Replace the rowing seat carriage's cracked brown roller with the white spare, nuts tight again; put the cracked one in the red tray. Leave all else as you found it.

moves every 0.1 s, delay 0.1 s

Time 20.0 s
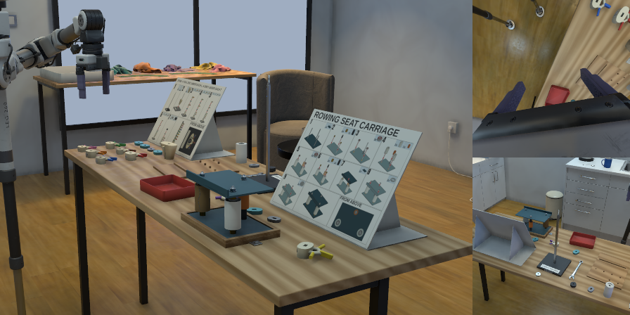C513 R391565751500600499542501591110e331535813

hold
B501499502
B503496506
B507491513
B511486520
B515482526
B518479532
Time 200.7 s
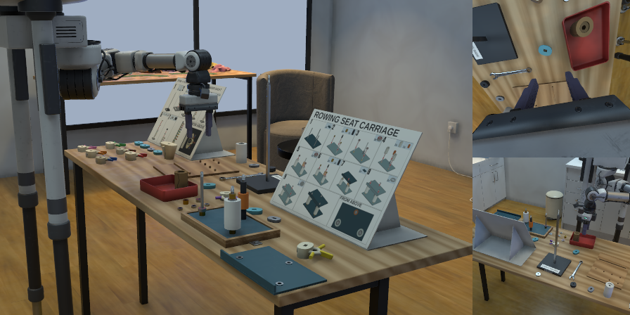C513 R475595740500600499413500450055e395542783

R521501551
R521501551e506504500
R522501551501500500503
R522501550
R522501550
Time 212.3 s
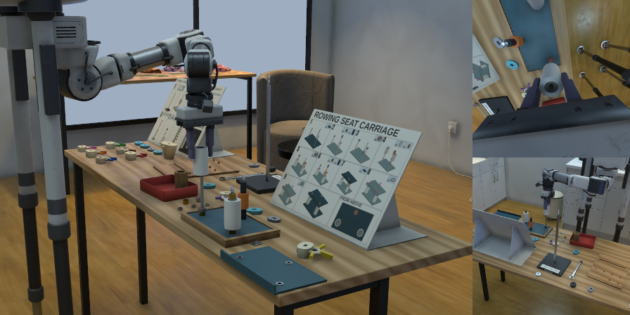C513 R480591648501600500414501450040e468526737

R502502499
R502502500
R502502502
R501502503
R500502503
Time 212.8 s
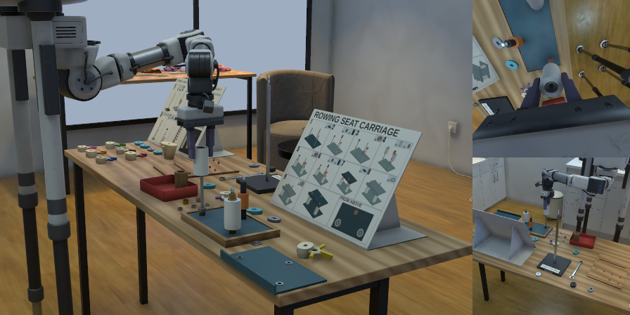C513 R480591648500600500414500450040e468526737

R498501501
hold
R499500499
hold
hold
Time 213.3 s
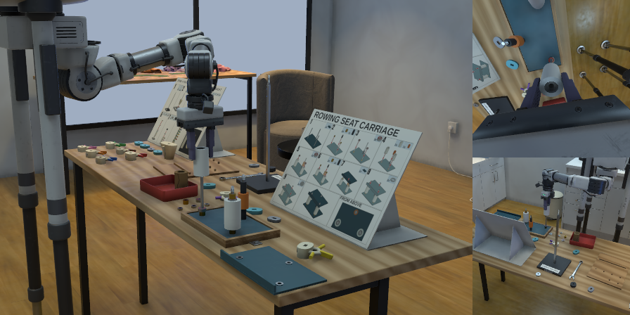C513 R480592649501600500414501450040e468526737

hold
R499510499
R499522499
R499531500
R499535500499501501500
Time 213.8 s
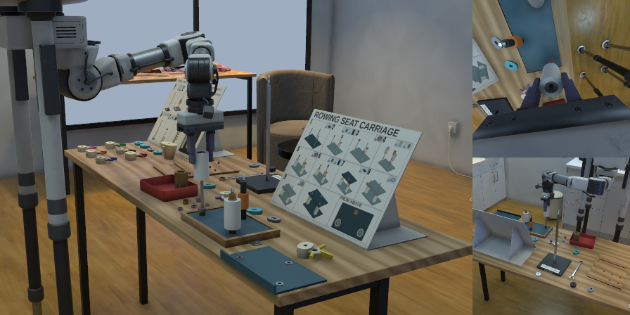C513 R480597649501600501414501449039e469529737

R499533499
R499530499
R498523499
R498516499
R498509500
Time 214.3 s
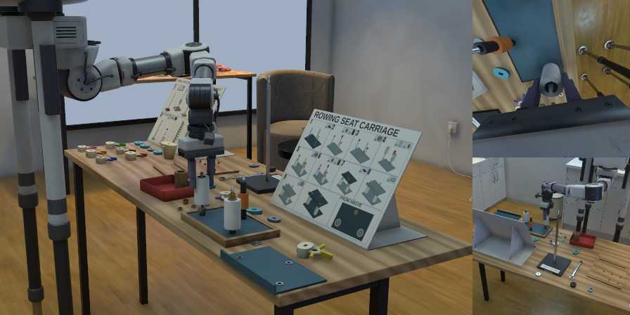C513 R481612649500600500413500450040e471536736

R498504500
R498502499
R497502498
R498502498
R499501498
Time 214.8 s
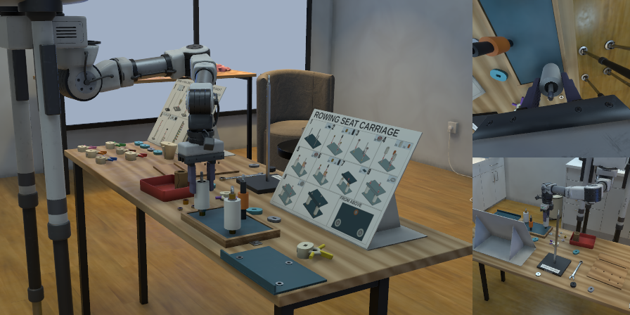C513 R481614649501600500413501450040e471537736

hold
R500500499
hold
R499500500
hold
R498500500
R498500499
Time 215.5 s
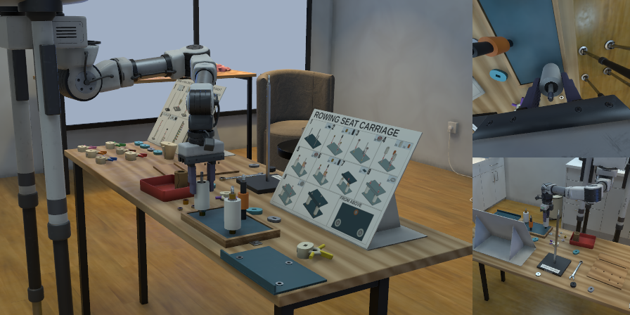C513 R481614649500600500413500450040e471537736

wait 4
R499501499
R500502499
R500503499
hold
hold
hold
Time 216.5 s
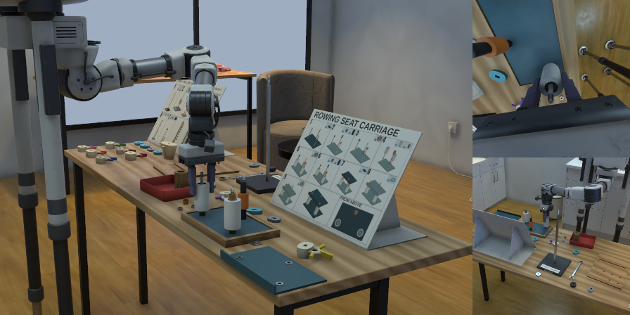C513 R481615649500600500413500450040e471537736

R500501499500500500512
hold
hold
hold
hold
hold
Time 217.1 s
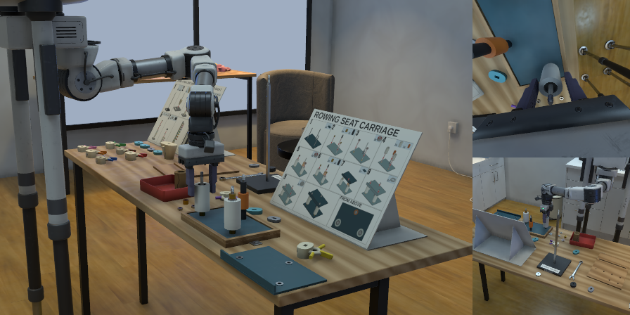C513 R481616648500600500413500450052e471538736

R500493500
R500481501
R500468503
R500458507e491482510
R498460517500500500495
